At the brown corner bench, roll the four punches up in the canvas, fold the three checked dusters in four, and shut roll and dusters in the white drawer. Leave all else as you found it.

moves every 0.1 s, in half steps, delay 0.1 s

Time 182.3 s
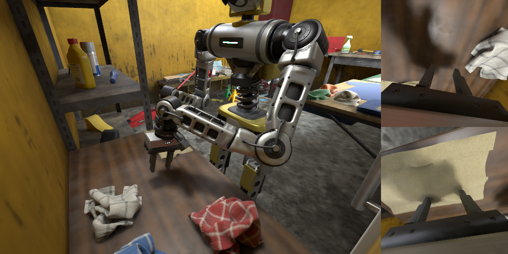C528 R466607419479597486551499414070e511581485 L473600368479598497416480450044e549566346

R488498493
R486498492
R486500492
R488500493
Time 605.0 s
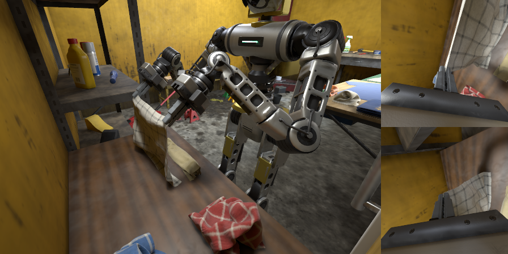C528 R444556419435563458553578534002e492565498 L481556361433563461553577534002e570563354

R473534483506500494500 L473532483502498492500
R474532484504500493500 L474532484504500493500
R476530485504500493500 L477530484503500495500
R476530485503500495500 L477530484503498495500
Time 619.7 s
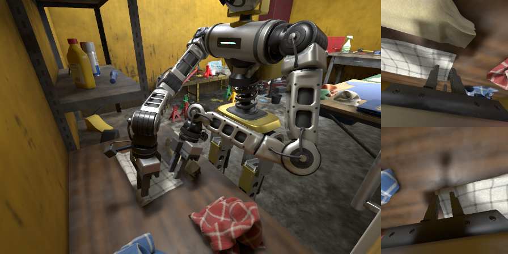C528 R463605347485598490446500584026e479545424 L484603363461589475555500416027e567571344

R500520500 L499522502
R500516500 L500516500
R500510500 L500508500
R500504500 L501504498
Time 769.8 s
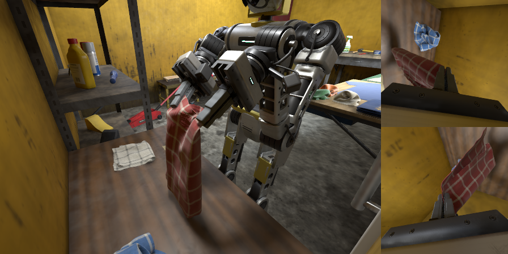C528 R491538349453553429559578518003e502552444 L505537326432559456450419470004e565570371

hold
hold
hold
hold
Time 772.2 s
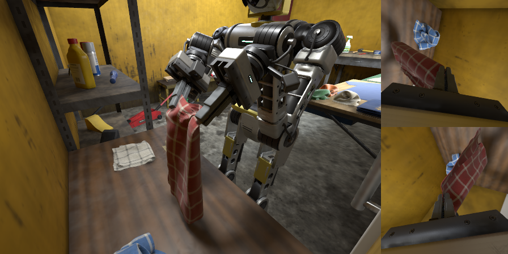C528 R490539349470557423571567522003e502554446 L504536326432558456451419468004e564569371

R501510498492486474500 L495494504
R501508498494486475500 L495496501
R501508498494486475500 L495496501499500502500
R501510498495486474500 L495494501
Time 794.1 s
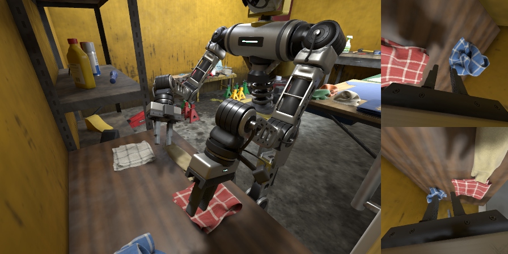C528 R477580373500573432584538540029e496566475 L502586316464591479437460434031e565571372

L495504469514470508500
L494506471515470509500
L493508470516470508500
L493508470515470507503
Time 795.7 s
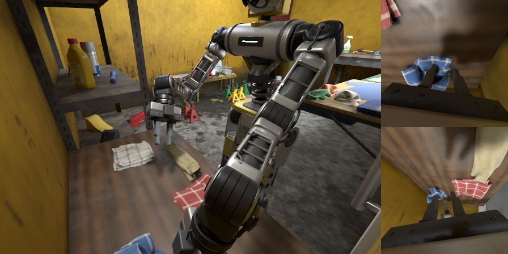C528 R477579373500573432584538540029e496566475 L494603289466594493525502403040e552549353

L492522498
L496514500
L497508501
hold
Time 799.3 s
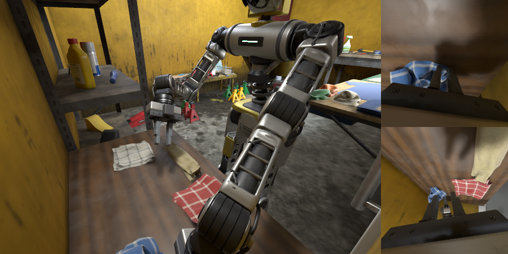C528 R477579373500573432583538540029e496566475 L492611287466594492527502404011e553542347

L505510496498500499497
L504510498498500499500
L503510499501500498495
L504510498
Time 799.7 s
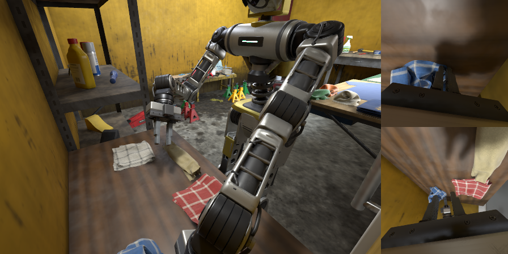C528 R477579373500573432583538540029e496566475 L493611286466594492527501404002e553541346

hold
hold
hold
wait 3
Re517510492
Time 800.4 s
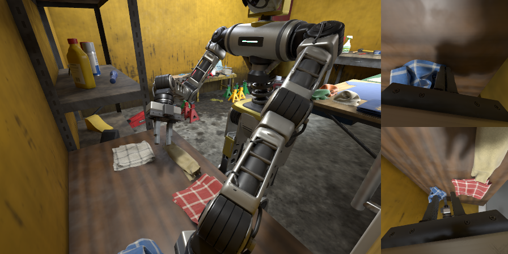C528 R477579373500573432583538540029e496566475 L493611286466594493527502404002e553540345

Re538520481
Re550524472
Re552520469
Re550516468 L504510500
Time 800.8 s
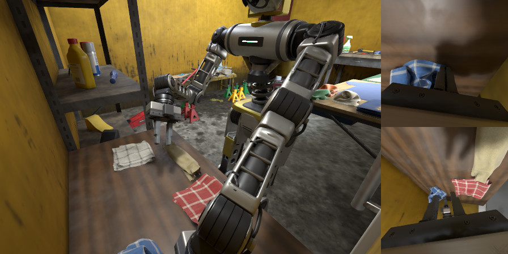C528 R477579373500573431584538540029e502569471 L493611286466594492527502404002e553540345

Re535510477
hold
hold
hold
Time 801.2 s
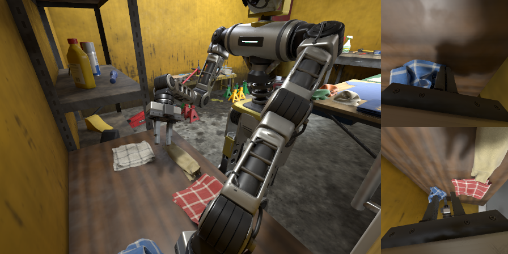C528 R477579373500573432584538540029e510571466 L493611286466594492527502404002e553540345

L503502502
L505492503
R500500500498502499500 L503476507
L502460508
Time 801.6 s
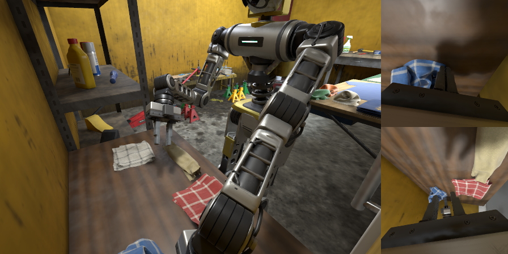C528 R477579373500573431584538539029e510572466 L493608286467594493527502404002e553544349

R499498502 L501454510497502501500
R499498502500500500503 L498452511496504502500
R498498503498500499500 L495444516490508508500
R498498503496498495500 L493436519483512513500
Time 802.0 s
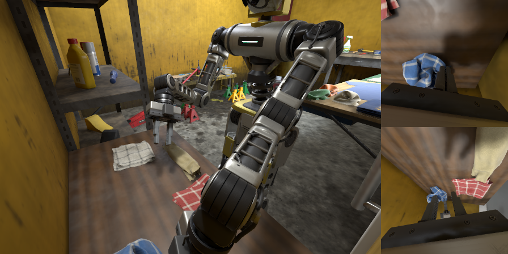C528 R476579373500572431584538539032e510572467 L493597289464593490524498403002e552550355

R495498504496498495500 L489432526480514514500
R492498505496498495500 L485428528480516514500
R491498506496498495500 L483424532480516514500
R490498508496498495500 L484422534479516515500
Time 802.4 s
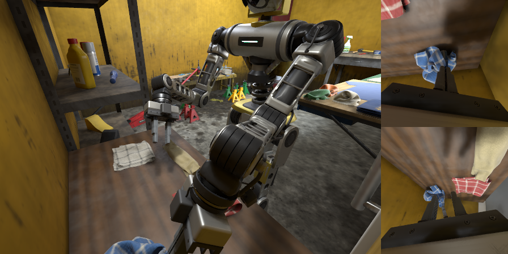C528 R475578374504570429585535539032e509572468 L490581295452586480514485402002e552557364

R490498508495498497500 L485424536481516516500e492512533
R490498508495498497503 L484424537482516515500
R489498510494498494500 L485426536478516510500
R489498510493498493500 L485428536474518508500
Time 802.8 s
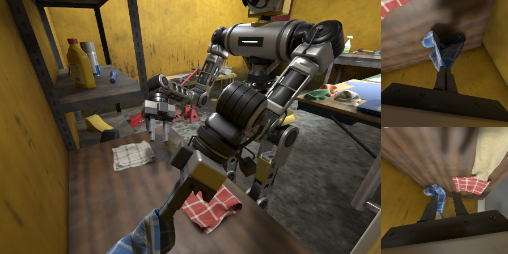C528 R473578376507567426585534539035e508572469 L487566302442578475505473404002e550559370

R488498512492498490500 L485430536474520508500
R487498513492496490500 L485432536474522508500
R485498512491496492500 L486432538473522507500
R485496512493496493504 L487432541473520507500e494498510
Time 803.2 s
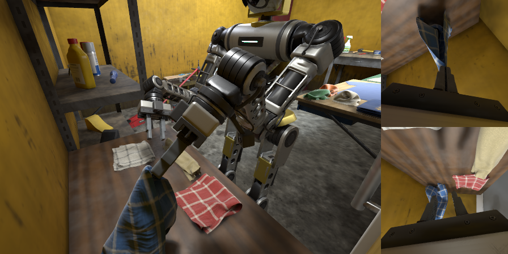C528 R470578379513562423587531539035e507572471 L484550310434568469493454412002e550560372

R484496514493496493500 L487430541474520508500e492496509
R484496514491498492500 L487430541474520508500e493494503
R487496511491498492500 L488432542474520505500e494494499
R487496511491496492500 L490434543474520505500e492492498
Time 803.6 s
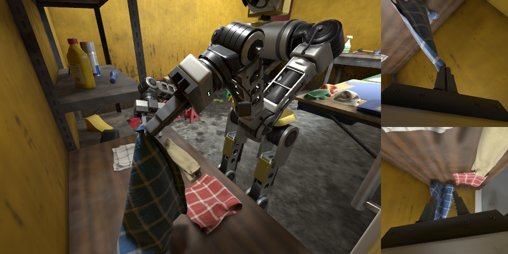C528 R467577382518556419588529539039e506572472 L482535319426558467483436425002e549560374

R488496509492496490500 L492434544476518504500
R488498509492496490503 L493434545477516503500
R489496507492496490500 L495436546478514501500
R489496507492496490500 L497436547478514501500
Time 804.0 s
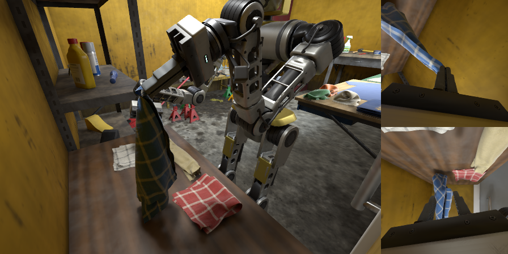C528 R464576384525548416588524540042e504571473 L480519331420550467476422442002e546556372

R489496507494496491500 L497436550480516502500
R489496507493498493500 L499440548480516502500
R492498505493498493500 L499450539483512501500e481478500
R495500501496498495503 L499464528487508502500
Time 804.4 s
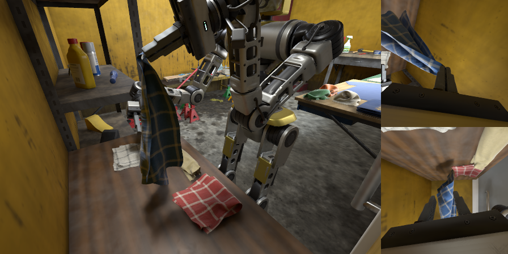C528 R462575385530542414589521541042e502570473 L480506341416544469471414457002e542551371

L500482516
L500496504497502501500
R500500500500500500500
hold
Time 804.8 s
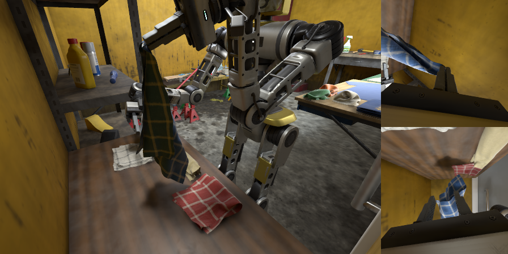C528 R461575385530541414589521541045e502570473 L480504343415543469471413461002e541550371

hold
hold
hold
hold
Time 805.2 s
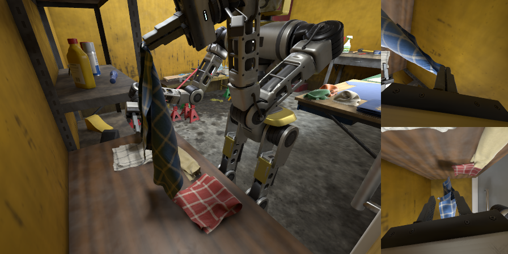C528 R461575385530541414589521541045e502569473 L480504343415543469471413461002e541550371

hold
hold
hold
hold
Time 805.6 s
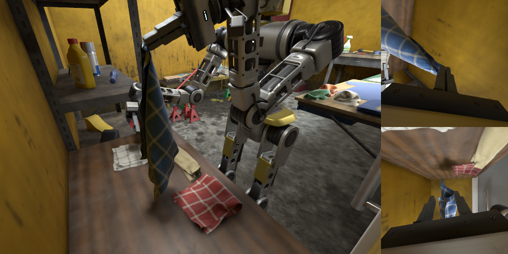C528 R461575385530541414589521541045e502569473 L480504343415543469471413461002e541550371

hold
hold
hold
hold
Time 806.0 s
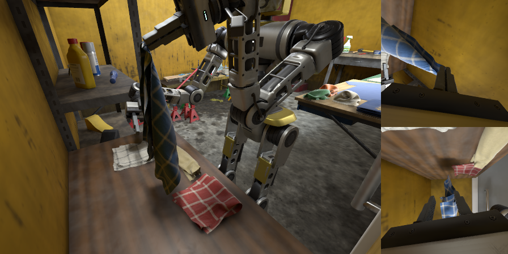C528 R461575385530541414589521541045e502569473 L480504343415543469471413461002e541550371

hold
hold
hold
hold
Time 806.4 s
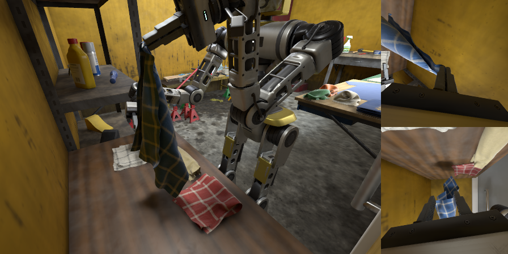C528 R461575385530541414589521541045e502569473 L480504343415543469471413461002e541550371

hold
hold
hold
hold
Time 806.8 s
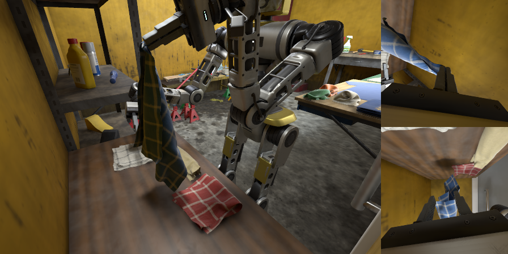C528 R461575385530541414589521541045e502569473 L480504343415543469471413461002e541550371

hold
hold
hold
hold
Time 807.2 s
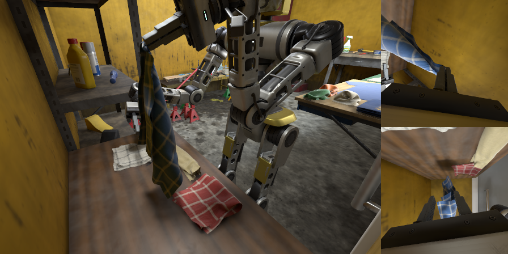C528 R461575385530541414589521541045e502569473 L480504343415543469471413461002e541550371

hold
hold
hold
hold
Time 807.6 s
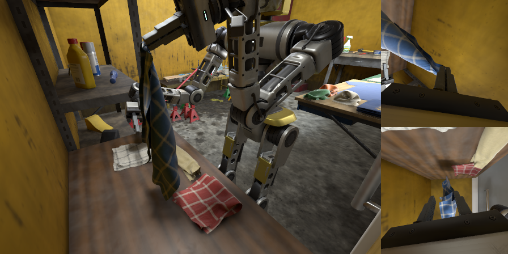C528 R461575385530541414589521541045e502569473 L480504343415543469471413461002e541550371

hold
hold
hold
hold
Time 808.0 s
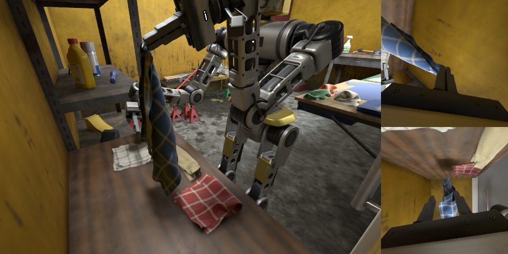C528 R461575385530541414589521541045e502569473 L480504343415543469471413461002e541550371

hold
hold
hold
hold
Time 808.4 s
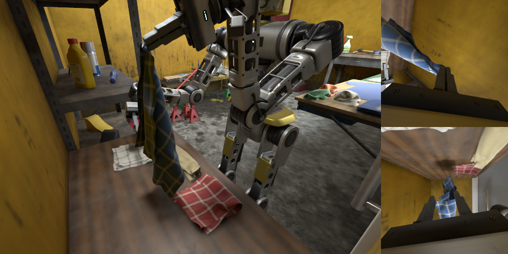C528 R461575385530541414589521541045e502569473 L480504343415543469471413461002e541550371

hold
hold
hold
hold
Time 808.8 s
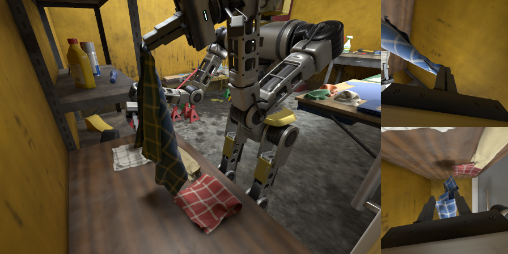C528 R461575385530541414589521541045e502569473 L480504343415543469471413461002e541550371

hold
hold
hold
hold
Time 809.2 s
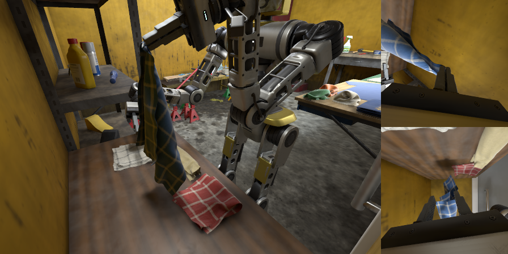C528 R461575385530541414589521541045e502569473 L480504343415543469471413461002e541550371

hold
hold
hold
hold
